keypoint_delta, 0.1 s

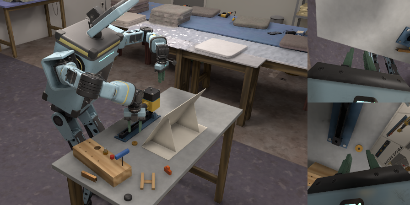R -84 954 1431, 0 100 0, 100 0 4, 44. L 67 897 1943, 1 100 0, -51 0 -86, 29. Base. Camera 1042, 1 48 88, 100 -2 0

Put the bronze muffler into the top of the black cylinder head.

R497532493500500499500500498 L500500500 B500500500
